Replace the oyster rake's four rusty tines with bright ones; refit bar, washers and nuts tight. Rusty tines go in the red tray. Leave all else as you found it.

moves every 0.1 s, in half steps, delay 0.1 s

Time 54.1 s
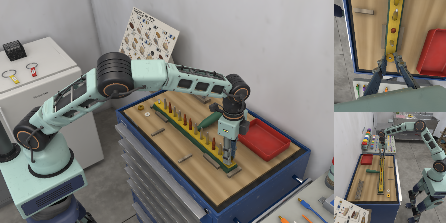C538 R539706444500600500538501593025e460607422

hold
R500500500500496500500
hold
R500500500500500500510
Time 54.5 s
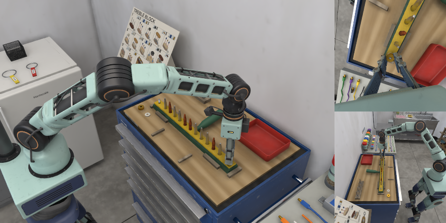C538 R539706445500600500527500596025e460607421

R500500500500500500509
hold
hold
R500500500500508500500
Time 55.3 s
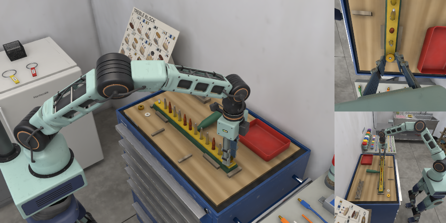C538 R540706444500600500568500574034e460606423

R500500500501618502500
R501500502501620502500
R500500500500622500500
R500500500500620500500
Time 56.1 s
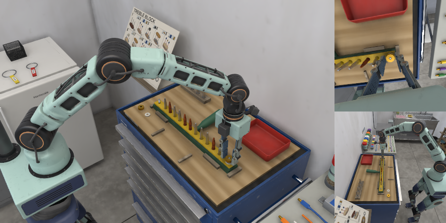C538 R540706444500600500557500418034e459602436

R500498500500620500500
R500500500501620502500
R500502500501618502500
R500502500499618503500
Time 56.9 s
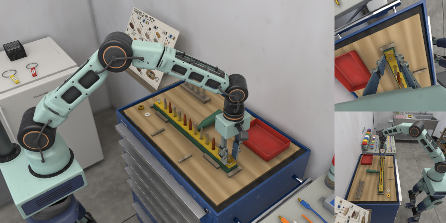C538 R540706444500600500407500463034e458603449

R501500502500620500500e500506522
R500500500499618503500
R499500498499618503500
R500502500500612500466
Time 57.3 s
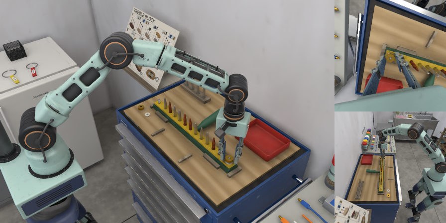C538 R540705444500600500413500549034e458605455

R500500500500570500500
R500500500500524500500
hold
hold
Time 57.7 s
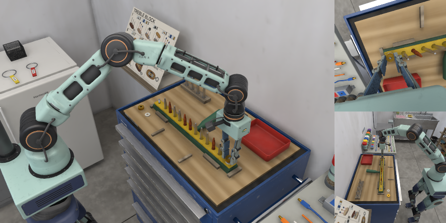C538 R540705444500600500441500581026e459606458

hold
R500500500500492500500
R500500500500450500500
R500500500500406500500
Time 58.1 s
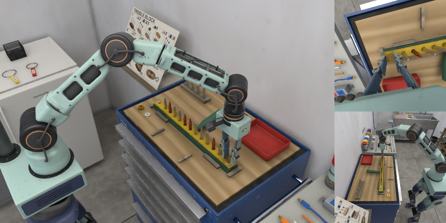C538 R540705444500600500436500577026e459606458

R500500500499384498500
R500500500501382497500
R499500498502380499500
R501500497500380500500
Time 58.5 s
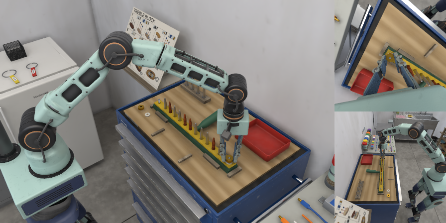C538 R540705444500600500400500491025e458603452

R502500499500380500500
R502500499500382500500
R502500499500380500500
R502500499500380500500
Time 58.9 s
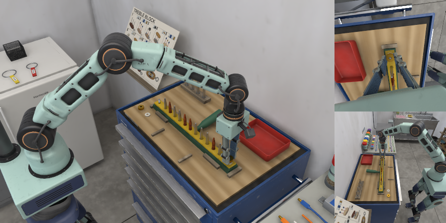C538 R540706444500600500436500423025e458603447

R502500499501380497500
R502500499502380499500
R502500499500380500500
R502500499499380498500
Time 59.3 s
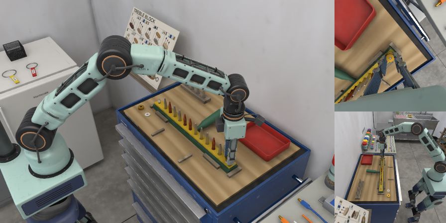C538 R540706444499600500520500402025e459603441

R502500499501380497500
R502500499500380500500e502504463
R501500502500382500500
R500500500500380500500
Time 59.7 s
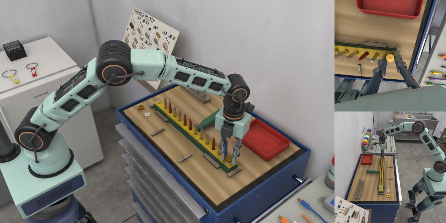C538 R540706444499600500594500465025e459603432

R500500500501380497500
R500500500502382499500
R500500500500382500500
R500500500499380498500
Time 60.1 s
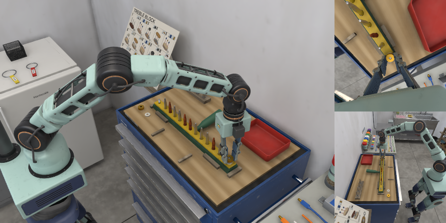C538 R540706444499600500591501541025e459604428

R500500500499380498500
R500500500500390500500
R500500500500430500500
R500500500500474500500
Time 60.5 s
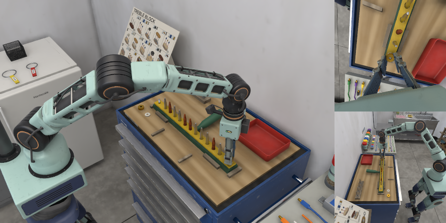C538 R540706444500600500529500596025e460607422

R500500500500496500500
hold
R500500500500500500510
R500500500500500500509
hold
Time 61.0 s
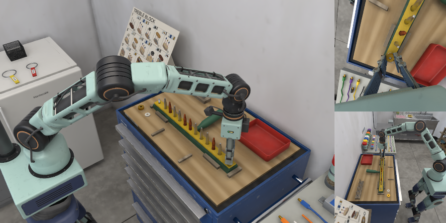C538 R540706444500600500527500596028e460607421

hold
R500500500500508500500
R500500500500550500500
R500500500500594500500
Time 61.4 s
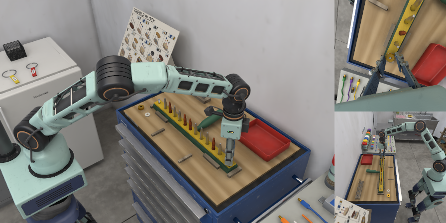C538 R540706444500600500529500596034e460607422

R500498500500616500500
R500498500500618500500
R500500500500620500500e497492521
R500500500500620500500
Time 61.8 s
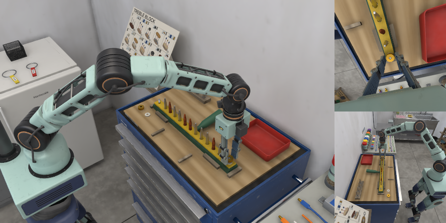C538 R540706444500600500593500537034e459604428

R500500500501620502500
R501500502502620499500
R500500500500618500500
R498500501500620500500
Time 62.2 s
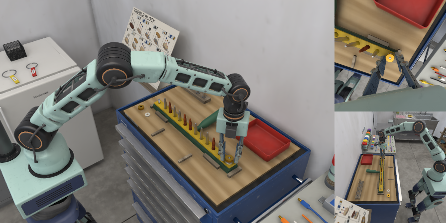C538 R540706444500600500587500450034e459603434

R500500500501618502500
R500500500501618502500
R500500500500620500500
R500500500500620500500
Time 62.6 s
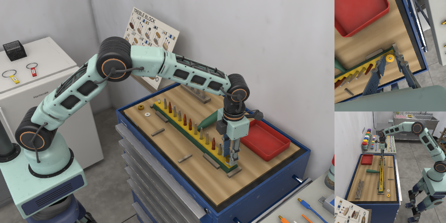C538 R540706444500600500527500404034e459602439

R500500500501618502500
R500500500501620502500
R500500500498620501500
R500500500498618501500
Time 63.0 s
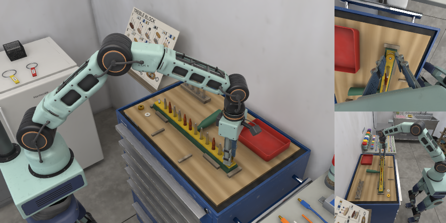C538 R540705444500600501432500426034e458602447

R500500500500618500500
R500500500500620500500
R500500500500620500500
R501502502500620500500
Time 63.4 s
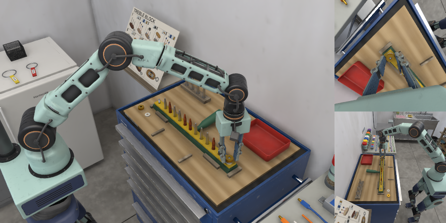C538 R540705444500600500400500507034e458604454

R500502500501618502500
R500500500499612503466
R500500500498570501500
R498502501500526500500
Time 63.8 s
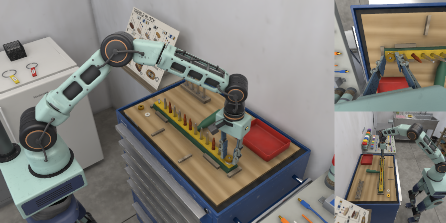C538 R540705444500600500432500573034e459606458

R499500498
hold
hold
R500500500500492500500
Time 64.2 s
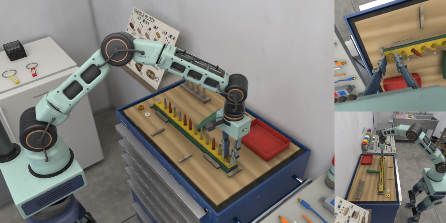C538 R540705444500600500441500581026e459606459

R500500500500450500500
R500500500500404500500
R499500498500384500500
R499500498501382497500
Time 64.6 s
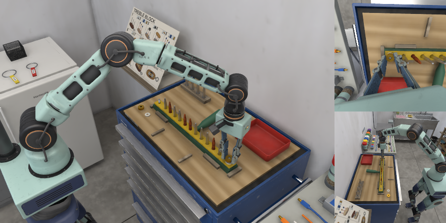C538 R540705444500600500411500545026e459605455

R499500498502380499500
R500500500500382500500
R500500500500380500500e499494462
R502500499500380500500
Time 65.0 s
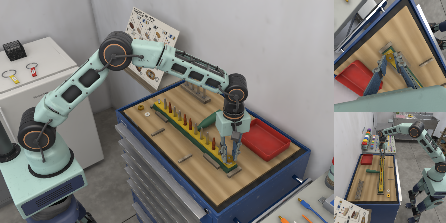C538 R540705444500600500405500469025e458603451

R502498499502380499500
R502498499502380499500
R502498499500380500500
R502498499502380499500
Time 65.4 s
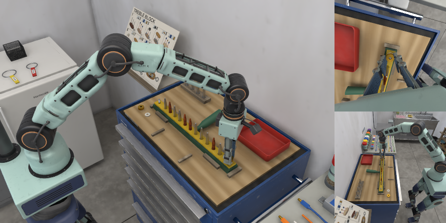C538 R540705444500600500465500406025e458602443

R502498499502380499500
R502498499501380497500
R500498500501378497500
R500498500500380500500
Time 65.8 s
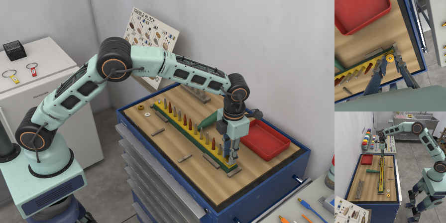C538 R540705444500600500551500414025e459602437

R500498500500382500500
R500498500499380498500
R500498500499380498500
R500498500500380500500
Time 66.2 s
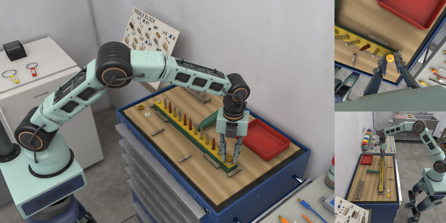C538 R540706444500600500599500486025e459603431

R500498500500380500500
R500498500502380499500e502510463
R500498500500380500500
R500498500499388498500
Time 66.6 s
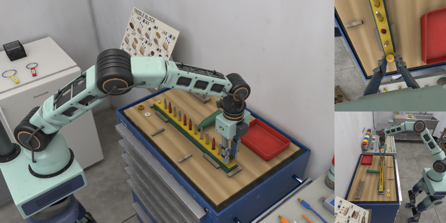C538 R540706444500600500572501569025e459605425

R500498500502430499500
R500500500500476500500
hold
hold
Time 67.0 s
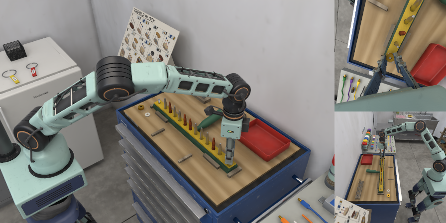C538 R540706444500600500527500596025e460607421

R500500500500500500510
R500500500500500500509
hold
hold
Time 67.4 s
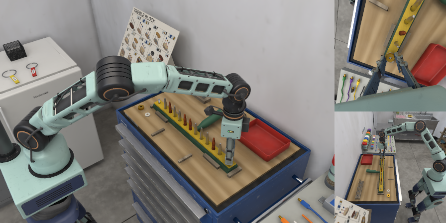C538 R540706444500600500527500596034e460607421

R500500500500526500500
R500500500500574500500
R498500501500608500500
R500498500500620500500
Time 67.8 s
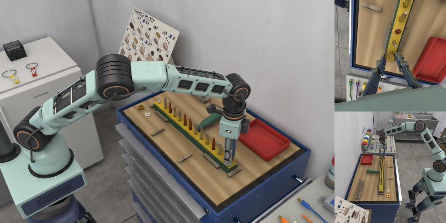C538 R540706444500600500550500587034e460606423

R500498500500620500500
R500500500500618500500
R500500500500618500500
R500500500500620500500
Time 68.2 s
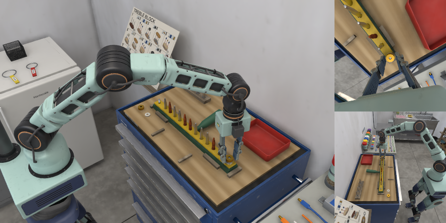C538 R539705444500600500600500504034e459603431

R500500500500620500500
R500500500500620500500
R500500500500620500500e499498521
R500500500502620499500
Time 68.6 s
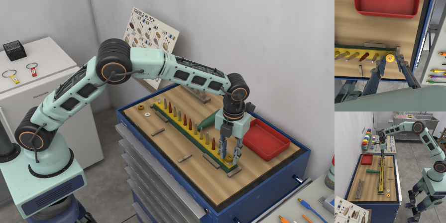C538 R540705444500600500574500433034e459602436

R500500500503620501500
R501500502501620502500
R500500500499618503500
R500500500498620501500
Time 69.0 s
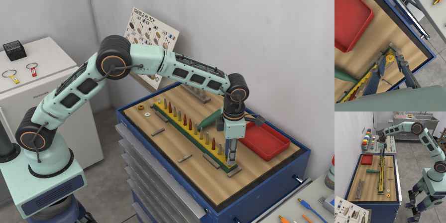C538 R540705444500600500482500402034e458602443

R500500500500620500500
R500502500500620500500
R499500498500618500500
R500500500500620500500
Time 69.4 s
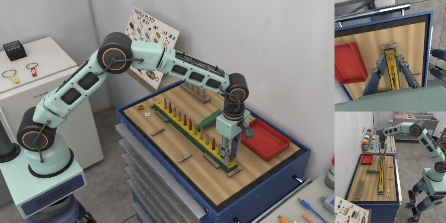C538 R540705444500600500418500443034e458603448

R500500500500594500466
R500500500500546500500
R500500500
hold
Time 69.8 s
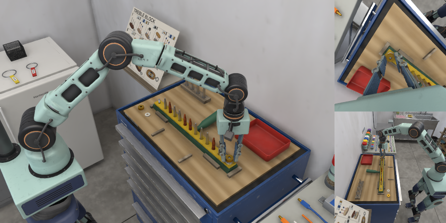C538 R540705444500600500400500505027e458603452

hold
hold
R500500500500472500500
R500500500500424500500
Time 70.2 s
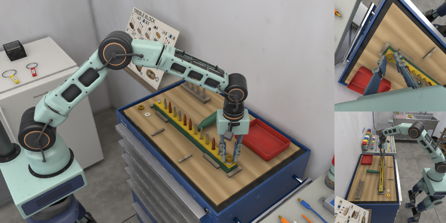C538 R540705444500600500400500503026e458603452

R500498500500392500500
R500498500500382500500
R502498499500382500500
R502498499499380498500
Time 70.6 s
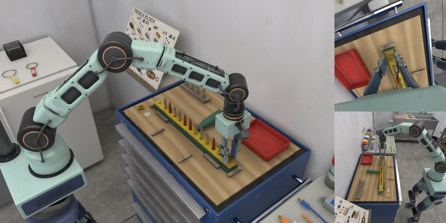C538 R540705444500600500420500440026e458603448

R502496499501380497500
R502496499500380500500
R502496499500380500500
R502496499502380499500
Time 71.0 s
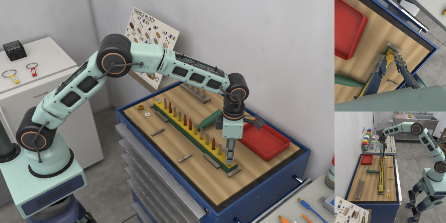C538 R540705444500600500497500400026e458602442

R501496502501380497500
R501494502501380497500e500500464
R501494502500380500500
R500494500500380500500
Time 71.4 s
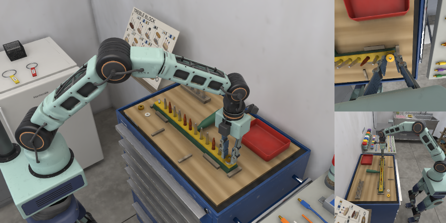C538 R540705444500600500583500445026e459603433

R500494500502380499500
R500494500502380499500
R500498500500380500500
R500502500500380500500
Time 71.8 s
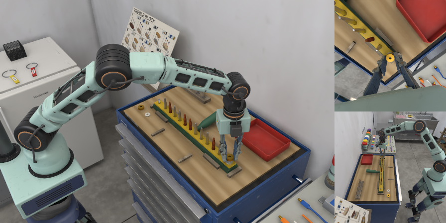C538 R540704444500600500598500520026e459604429

R500500500499380498500
R498500501499382498500
R498500501500406500500
R500500500500454500500
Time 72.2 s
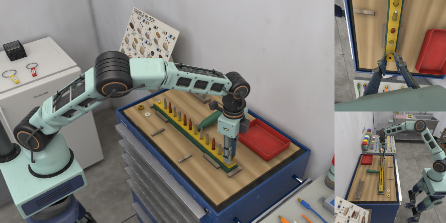C538 R540704445500600500546500589026e459605423

hold
hold
hold
R500488500500506500500
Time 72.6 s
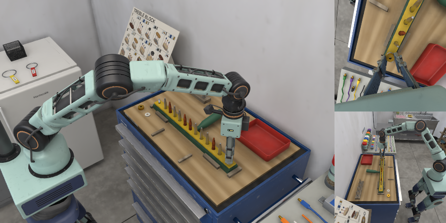C538 R540704445500600500527500596026e459606422

R498476496500512500500
R492472479500522500500
R485478458501532502500
R477488438501540502500
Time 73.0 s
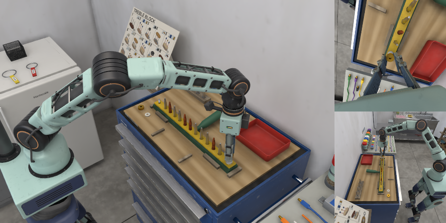C538 R539700443501600500535500594026e457604422

R472504422501546502500e473482469
R476532431500550500500e484492472
R483556448500552500500e498504483
R491566473498546501500e511514495
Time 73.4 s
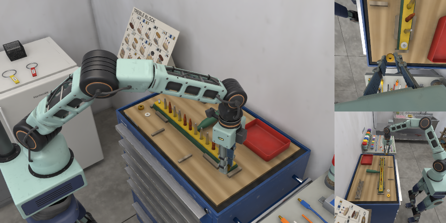C538 R533703427500600500568500573026e453601415

R495562489498536501500e515518499
R498544496500522500500e513514503
R500526500500512500510
R501512502500506500500
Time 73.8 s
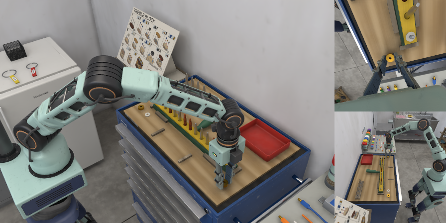C538 R532715424500600500583500555026e456604416

R500504500
hold
hold
hold
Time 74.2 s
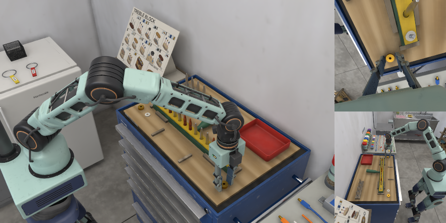C538 R532716424500600500584500554036e456604416

R500484500500506500500
R501466502500516500496
R503438510500530500500
R507422523500544500500
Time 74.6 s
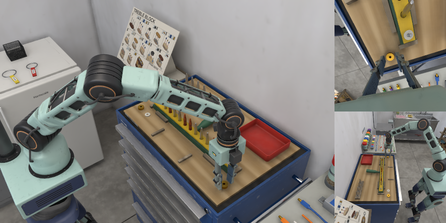C538 R533711425500600500589500546032e454601417

R516434550500550500500
R525460570500550500500
R528490578500546500500
R525512570500542500500
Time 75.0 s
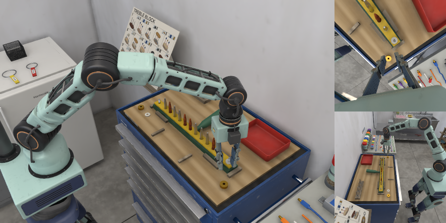C538 R536699434500600500599500516032e454599424

R516532545501534502500
R508544521500528500500
R502542504500520500500
R500530500502512499467
